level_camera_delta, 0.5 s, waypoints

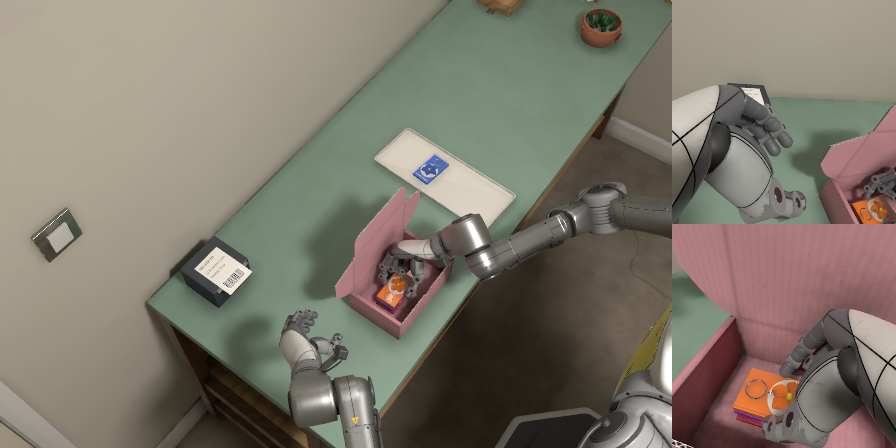R 102 1450 788, -28 87 -42, -79 4 61, 29, tips 13 19 134, 17 80 135, 7 48 68, -11 47 61. L -57 1282 603, 45 67 59, 80 0 -60, 48, tips 13 -19 134, 25 -83 135, 6 -83 135, -11 -84 131. Base. Camera 1500, -2 83 55, 100 3 0

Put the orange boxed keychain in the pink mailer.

R500501500500500500504t500497500i500502500m500500500r500500500 L500500500501500501499t500500500i500500500m500500500 B500500500
